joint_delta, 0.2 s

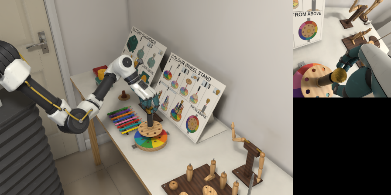R joints 17 25 95 -13 -108 79, 420 -482 988, 0 0 -100, 0 -100 0, 31, tips 16 24 124, 24 69 125, 6 70 125, -10 43 58, -21 41 53. Torso joints 451. Base. Camera -479 -1055 1746, 70 45 -55, 52 -86 -5

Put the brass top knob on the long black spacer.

R454536550557553437504t499498500i499502499m500502501r500500500l500500500 B500500500
